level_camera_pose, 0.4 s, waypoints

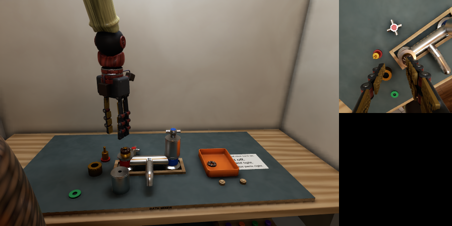R -170 293 631, 0 100 1, 88 1 -47, 47. Base. Camera 448, 1 34 94, 100 -3 0
R457573408500600501588501453047 B500500500

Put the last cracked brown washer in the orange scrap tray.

R465579404500600501586500448047
